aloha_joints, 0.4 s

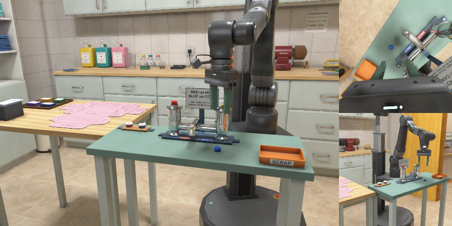R joints 33 27 77 0 76 36, 434 -318 956, 0 0 -100, -93 -36 0, 55. Torso joints 328. Camera 1239 -562 1175, -96 10 -27, 11 99 -3
[0.572, 0.463, 1.352, 0.003, 1.324, 0.630, 0.50, 0.328]

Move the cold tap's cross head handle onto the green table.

[0.594, 0.333, 1.502, 0.003, 1.308, 0.608, 0.50, 0.328]
